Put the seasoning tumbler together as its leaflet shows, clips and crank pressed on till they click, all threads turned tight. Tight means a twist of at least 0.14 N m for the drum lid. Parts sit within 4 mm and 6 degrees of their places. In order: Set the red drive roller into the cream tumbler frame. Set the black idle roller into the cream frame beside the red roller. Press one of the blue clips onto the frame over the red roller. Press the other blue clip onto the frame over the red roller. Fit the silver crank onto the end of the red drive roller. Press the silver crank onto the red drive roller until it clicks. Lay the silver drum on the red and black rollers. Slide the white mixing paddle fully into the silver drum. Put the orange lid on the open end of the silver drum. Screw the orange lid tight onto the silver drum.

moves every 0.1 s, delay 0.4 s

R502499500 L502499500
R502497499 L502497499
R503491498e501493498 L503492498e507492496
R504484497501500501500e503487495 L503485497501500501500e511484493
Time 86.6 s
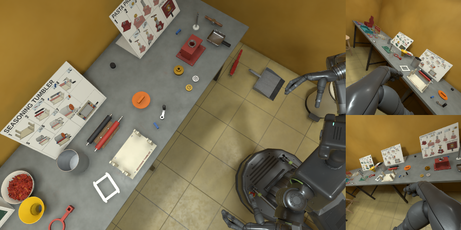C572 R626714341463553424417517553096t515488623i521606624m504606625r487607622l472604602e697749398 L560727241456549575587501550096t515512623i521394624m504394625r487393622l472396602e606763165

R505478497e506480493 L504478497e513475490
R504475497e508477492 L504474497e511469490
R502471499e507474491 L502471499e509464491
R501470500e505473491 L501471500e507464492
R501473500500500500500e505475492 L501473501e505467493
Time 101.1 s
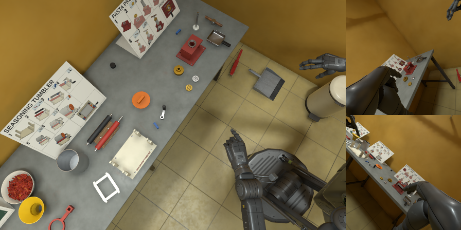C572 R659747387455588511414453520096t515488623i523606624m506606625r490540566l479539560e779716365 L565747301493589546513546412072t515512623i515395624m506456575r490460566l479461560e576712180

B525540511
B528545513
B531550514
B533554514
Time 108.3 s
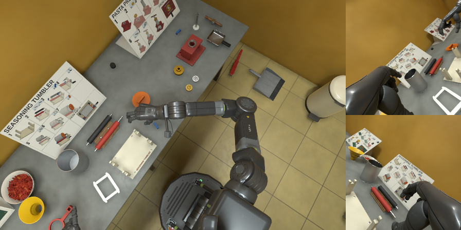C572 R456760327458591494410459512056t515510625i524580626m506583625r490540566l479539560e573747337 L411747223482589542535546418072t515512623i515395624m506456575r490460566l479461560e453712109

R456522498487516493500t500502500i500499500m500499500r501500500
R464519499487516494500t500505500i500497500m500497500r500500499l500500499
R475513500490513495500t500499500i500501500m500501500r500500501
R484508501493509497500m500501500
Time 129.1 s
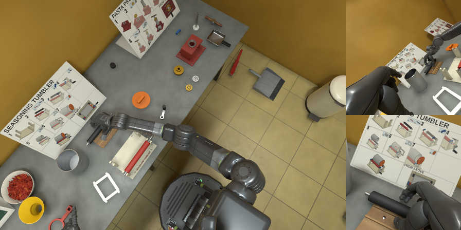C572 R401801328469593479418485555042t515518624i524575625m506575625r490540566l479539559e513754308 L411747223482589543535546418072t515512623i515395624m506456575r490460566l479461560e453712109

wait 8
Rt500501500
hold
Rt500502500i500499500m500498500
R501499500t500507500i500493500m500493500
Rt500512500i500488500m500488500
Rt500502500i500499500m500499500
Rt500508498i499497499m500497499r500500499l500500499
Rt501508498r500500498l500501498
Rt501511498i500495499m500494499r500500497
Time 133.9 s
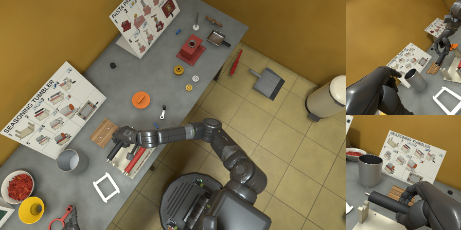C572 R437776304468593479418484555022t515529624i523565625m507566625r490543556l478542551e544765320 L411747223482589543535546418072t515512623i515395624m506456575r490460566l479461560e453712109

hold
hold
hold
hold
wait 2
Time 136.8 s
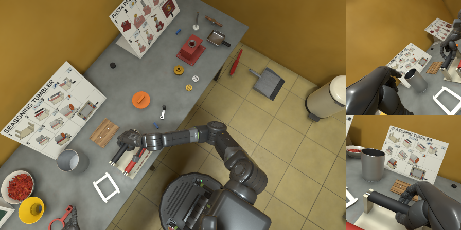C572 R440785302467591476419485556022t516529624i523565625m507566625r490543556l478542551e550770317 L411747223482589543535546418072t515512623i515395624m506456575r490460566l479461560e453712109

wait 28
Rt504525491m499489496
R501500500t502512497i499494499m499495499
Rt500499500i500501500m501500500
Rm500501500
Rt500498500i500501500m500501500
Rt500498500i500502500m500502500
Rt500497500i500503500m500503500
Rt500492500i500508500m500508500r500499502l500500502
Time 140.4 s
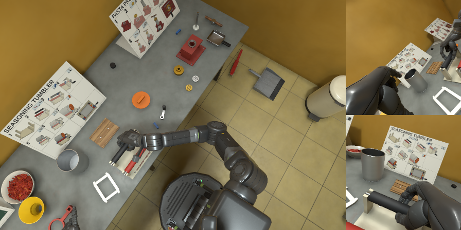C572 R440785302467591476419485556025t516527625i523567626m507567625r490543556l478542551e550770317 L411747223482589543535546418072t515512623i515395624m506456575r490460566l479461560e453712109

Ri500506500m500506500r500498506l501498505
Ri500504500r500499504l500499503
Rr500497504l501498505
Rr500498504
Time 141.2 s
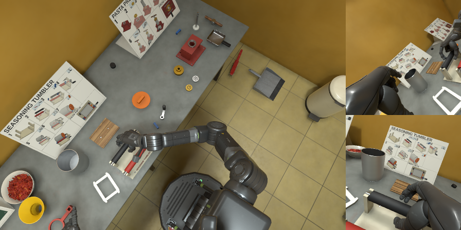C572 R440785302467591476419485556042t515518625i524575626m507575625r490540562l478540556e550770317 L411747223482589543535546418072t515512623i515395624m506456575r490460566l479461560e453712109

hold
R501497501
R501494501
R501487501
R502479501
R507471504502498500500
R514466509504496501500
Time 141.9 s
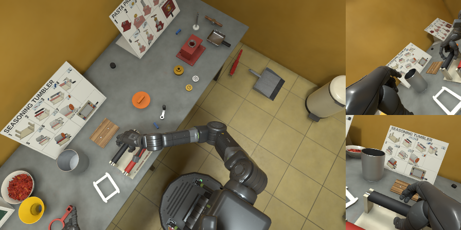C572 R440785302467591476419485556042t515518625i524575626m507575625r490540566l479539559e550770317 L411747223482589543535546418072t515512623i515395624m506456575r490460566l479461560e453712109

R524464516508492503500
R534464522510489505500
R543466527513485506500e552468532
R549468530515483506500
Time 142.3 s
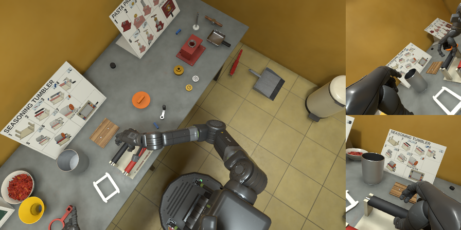C572 R441778302467591477418484555042t515518625i524575626m507575625r490540566l479539559e549768319 L411747223482589543535546418072t515512623i515395624m506456575r490460566l479461560e453712109

R552470532516483507500
R553470532516483507500
R549473530514483506500
R543475527513485505500
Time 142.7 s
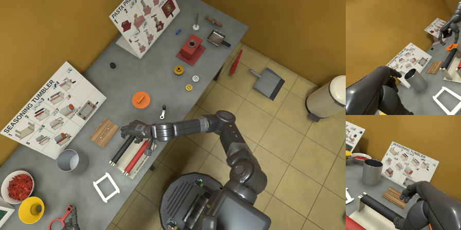C572 R452765310464592484413473541042t515518625i524575626m507575625r490540566l479539559e561759329 L411747223482589543535546418072t515512623i515395624m506456575r490460566l479461560e453712109

R532481521510489504500
R522486515507493503500
R512493509504496502500
R505497505501498501500
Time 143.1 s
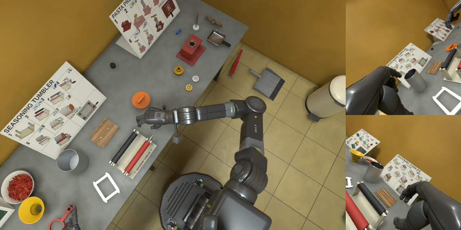C572 R470755322459591494410460517042t515518625i524575626m507575625r490540566l479539559e589738338 L411747223482589543535546418072t515512623i515395624m506456575r490460566l479461560e453712109

hold
R500500500
hold
hold
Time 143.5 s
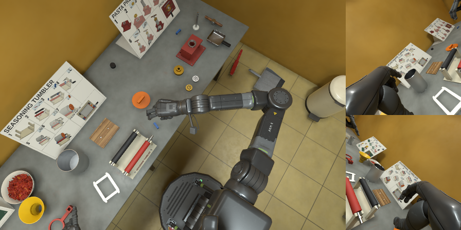C572 R481747330454589499411454498042t515518625i524575626m507575625r490540566l479539559e602718338 L411747223482589543535546418072t515512623i515395624m506456575r490460566l479461560e453712109

hold
hold
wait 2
Ri500501500
Rt500494501i499508501m499493497
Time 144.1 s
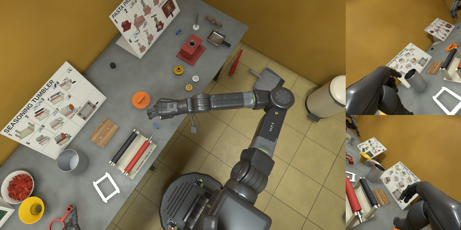C572 R482747330454589499411454498042t515518625i524575626m507575625r490540566l479539559e603717338 L411747223482589542535546418072t515512623i515395624m506456575r490460566l479461560e453712109

Rt500484501i496519501m498475479
Rt500475499i493525499m499472464
Rt500477498i494521497m501480459
Ri496511497m501493475
Rm501499487
Rt500498499m500499494
Rm500500496
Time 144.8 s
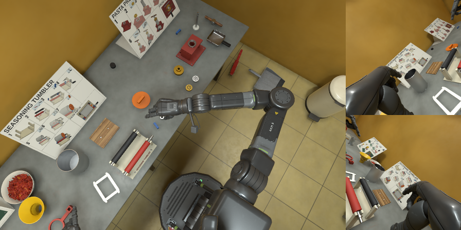C572 R482747330454589499411454498060t515498625i518599626m505547596r490540566l479539559e603717338 L411747223482589542535546418072t515512623i515395624m506456575r490460566l479461560e453712109

Rt500499500
hold
hold
hold
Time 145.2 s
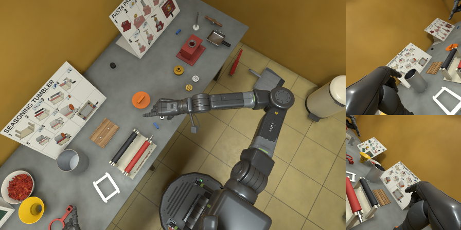C572 R482747330454589499411454498071t515488623i516605624m506543575r490540566l479539559e603717338 L411747223482589542535546418072t515512623i515395624m506456575r490460566l479461560e453712109

hold
B500499500
B500491500
B499477499
R502500503500500500500 B499462498
R504501506 B498451498
B498445498
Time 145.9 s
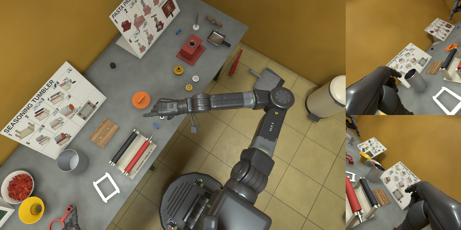C572 R482747330454589499411454498072t515488623i516605624m506544574r490540566l479539559e603717338 L411747223482589543535546418072t515512623i515395624m506456575r490460566l479461560e453712109

B498444498
B499449498
B499459499
B499471499
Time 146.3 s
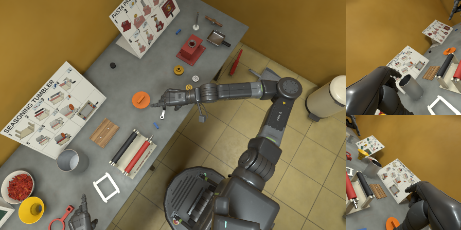C572 R492747344454589499411454498072t515488623i516605624m506544574r490540566l479539559e612716349 L421747237482589543534546418072t515512623i515395624m506456575r490460566l479461560e460712120

B500486499
B504492500
B511487500
B520476500
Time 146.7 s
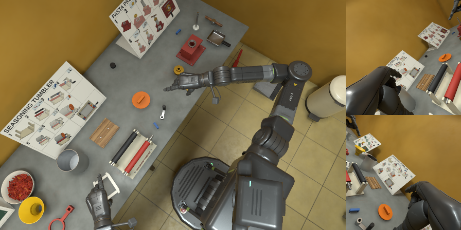C572 R504748361454589499411454499072t515488623i516605624m506544574r490540566l479539559e624717366 L433747255482589542534546418072t515512623i515395624m506456575r490460566l479461560e472712138

B529464499
B535455498
B538451498
B539451499
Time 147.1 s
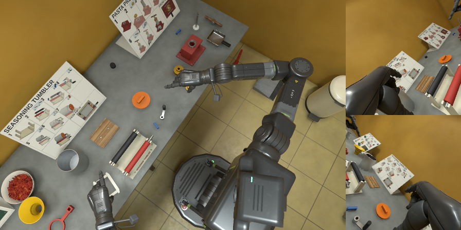C572 R505746363454589500411454498072t515488623i516605624m506544574r490540566l479539559e626718372 L433747257482588543534547418072t515512623i515395624m506456575r490460566l479461560e474711144

B538453499
B532459499
B526467499
B518478499
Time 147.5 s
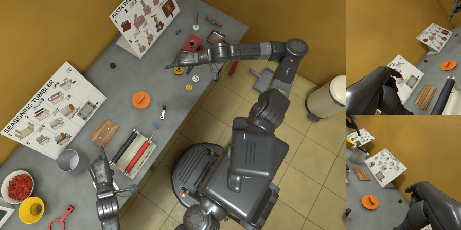C572 R503748391454589499411454499072t515488623i516605624m506544574r490540566l479539559e625717393 L431747285483589543533546418072t515512623i515395624m506456575r490460566l479461560e471712166

B509489499
hold
hold
hold
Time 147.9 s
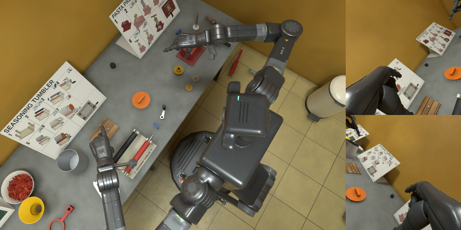C572 R502748412454589499411454499072t515488623i516605624m506544574r490540566l479539559e623717415 L429747306483589542533546417072t515512623i515395624m506456575r490460566l479461560e469712188

hold
hold
hold
hold
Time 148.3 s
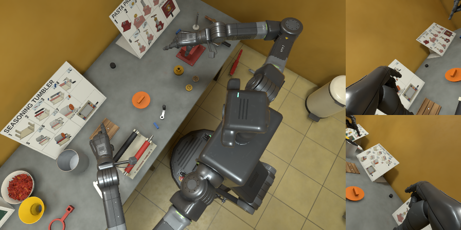C572 R502747412454589500411454499072t515488623i516605624m506544574r490540566l479539559e623717419 L429747306483589543533546418072t515512623i515395624m506456575r490460566l479461560e469711192

hold
hold
hold
hold
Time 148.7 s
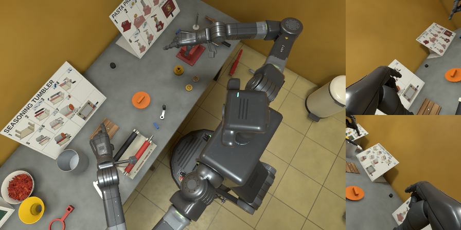C572 R502747413454589500411454499072t515488623i516605624m506544574r490540566l479539559e623717418 L429747307483589543533546418072t515512623i515395624m506456575r490460566l479461560e469712192

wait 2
R500503507t500501500i500499500
R501507514t500506502i499494502
R502514527500501500500t500512501i499489501
R503520536499503500500t500515501i500485501
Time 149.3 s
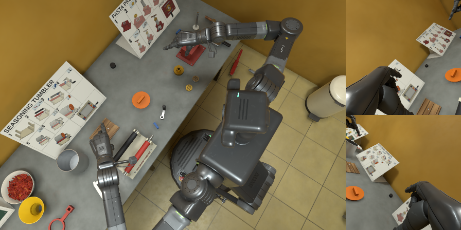C572 R502747413454589500411454499072t515488623i516605624m506544574r490540566l479539559e623717419 L429747307483589543533546418072t515512623i515395624m506456575r490460566l479461560e469712192

R503525545498507500500t500511500i500489500
R503527549497513499500t500510500i500490500
R503526548495519499500t500501500i500499500
R503525546493525498500t500509500i500491500m500500499r500500499l500500499
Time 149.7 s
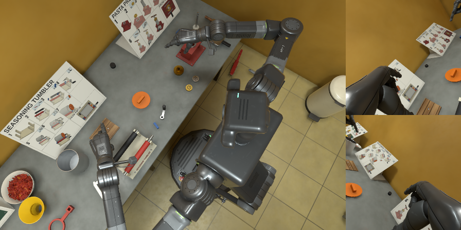C572 R502751420454589500411454500058t515497625i515596626m506544574r490540566l479539559e623717418 L429747307483589543533546418072t515512623i515395624m506456575r490460566l479461560e469712192

R502524543492528498500t500501500i500499500m501500500r500500499l500500501
R502523544492531498500t500503500i500496500r500500501l500500501
R502522543492532499500t500503500m500500501r500500501
R502521542492532499500t500503500i500498500
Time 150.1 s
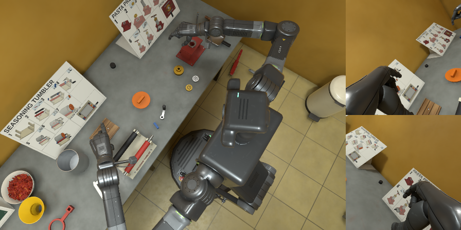C572 R503761438455589503413455519043t515506625i515586626m506544574r490540566l479539559e622722418 L429747307483589543533546418072t515512623i515395624m506456575r490460566l479461560e469712192

R502519538493532498500t500501500i500498500
R501516534493532498500t500512498i501485498m500500498r500500498l500500498
R500513527492532498500t500501500i500499500m500499500r500500499l500500499
R500509522492532499500i500504500
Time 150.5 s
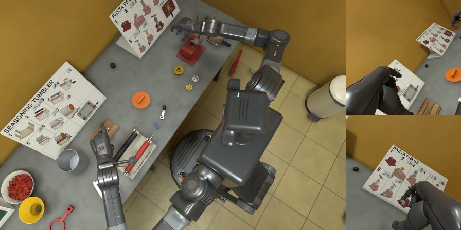C572 R504771455460591510427462556036t515511625i515581626m506544574r490540566l478539560e618734417 L429747307483589543533546418072t515512623i515395624m506456575r490460566l479461560e469712192

R500507518492532498500m500500501r500500501
R500506516492532498500t500498500
R499505515492532498500
R499505514492532498500
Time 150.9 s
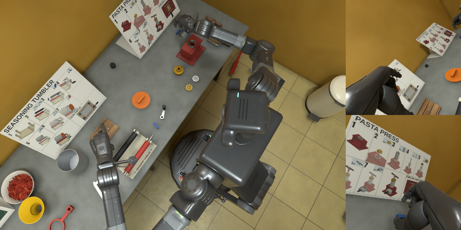C572 R504777466467593514451470582025t515518624i516573625m506544573r490540565l478539559e607750414 L429747307483589543533546418072t515512623i515395624m506456575r490460566l479461560e469712192

R500505514492531498500
R500506515492531498500
R500506515492531498500
R500506515493531498500
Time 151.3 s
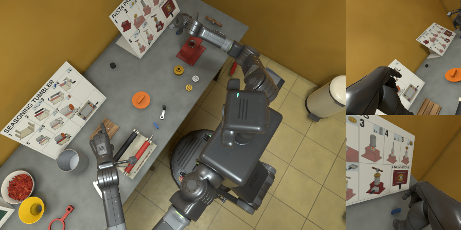C572 R504781473477596515493483598033t515513625i515580625m506543574r490540566l478539559e591757412 L429747307483589543533546418072t515512623i515395624m506456575r490460566l479461560e469712192

R501505513493528498500
R501505511494523498500
R501503508496517499500
R501502506497512499500
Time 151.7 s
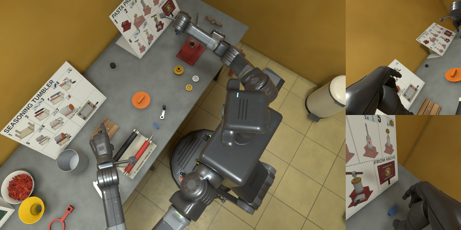C572 R505784479485598512534494594033t515513625i515580625m506543574r490540566l478539559e573757411 L429747307483589543533546418072t515512623i515395624m506456575r490460566l479461560e469712192

hold
hold
hold
hold
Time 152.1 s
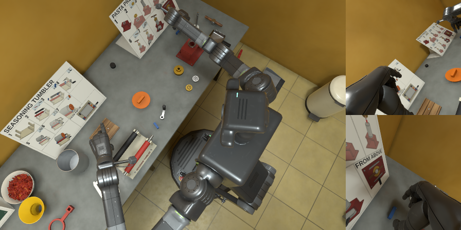C572 R505786483490599508559499581033t515513625i515580625m506543574r490540566l478539559e558752411 L429747307483589543533546418072t515512623i515395624m506456575r490460566l479461560e469712192

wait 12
R501504500
R501510500
R502519500
R502524501500501500500
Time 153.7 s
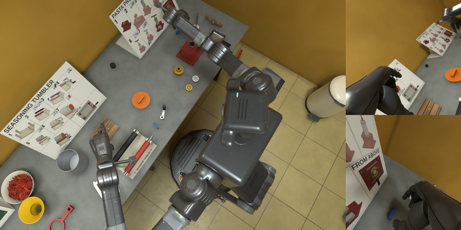C572 R505786483491599507562500579033t515513625i515580625m506543574r490540566l478539559e555750411 L429747307483589543533546418072t515512623i515395624m506456575r490460566l479461560e469712192

R502528501
R501527501
R501523500
R501516500
